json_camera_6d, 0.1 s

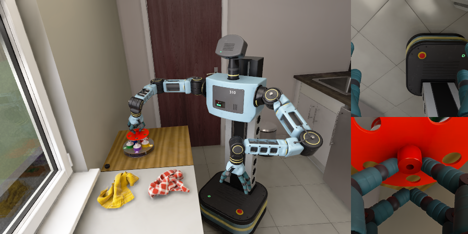R -249 77 1398, -13 69 71, -85 29 -44, 18, tips 18 -16 130, 19 17 131, -19 6 126, -19 -6 127. L 293 328 1085, 8 90 42, -76 -22 61, 112, tips 19 66 131, 19 -66 131, -19 -66 131, -19 66 131. Base. Camera 1493, -8 -90 -42
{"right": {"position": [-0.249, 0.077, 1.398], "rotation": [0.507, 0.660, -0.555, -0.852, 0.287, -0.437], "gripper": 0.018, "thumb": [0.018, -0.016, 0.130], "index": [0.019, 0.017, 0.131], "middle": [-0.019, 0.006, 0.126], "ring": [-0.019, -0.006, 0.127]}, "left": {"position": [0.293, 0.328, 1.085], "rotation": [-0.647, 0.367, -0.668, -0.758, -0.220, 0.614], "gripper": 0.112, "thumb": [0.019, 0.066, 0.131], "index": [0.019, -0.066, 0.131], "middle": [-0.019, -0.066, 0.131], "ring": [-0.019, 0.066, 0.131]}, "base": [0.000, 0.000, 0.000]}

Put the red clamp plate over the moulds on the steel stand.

{"right": {"position": [-0.255, 0.088, 1.400], "rotation": [0.510, 0.661, -0.550, -0.848, 0.280, -0.450], "gripper": 0.003, "thumb": [0.018, -0.003, 0.124], "index": [0.019, -0.006, 0.122], "middle": [-0.019, -0.004, 0.122], "ring": [-0.019, 0.004, 0.122]}, "left": {"position": [0.293, 0.328, 1.085], "rotation": [-0.647, 0.367, -0.668, -0.758, -0.221, 0.613], "gripper": 0.112, "thumb": [0.019, 0.066, 0.131], "index": [0.019, -0.066, 0.131], "middle": [-0.019, -0.066, 0.131], "ring": [-0.019, 0.066, 0.131]}, "base": [0.000, 0.000, 0.000]}
